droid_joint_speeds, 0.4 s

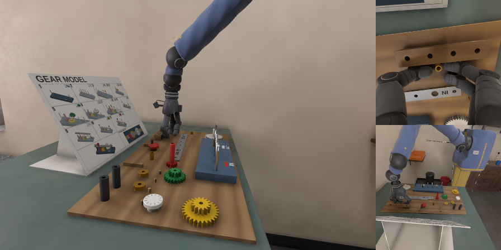R joints -43 128 -11 83 -30 32 -141, 646 -853 12, 0 0 -100, -26 -97 0, 22, tips 0 -23 159, 15 22 160, -15 21 160. Torso joints 603. Base. Camera 543 -32 272, 3 -97 -24, -100 -4 6

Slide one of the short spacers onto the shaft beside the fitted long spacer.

[0.00, 0.00, 0.00, 0.00, 0.00, 0.00, 0.00, 0.94, 0.000, 0.010, -0.001, 0.000, -0.016, 0.000, 0.000, -0.014, 0.000, 0.000, 0.000, 0.000, 0.000]
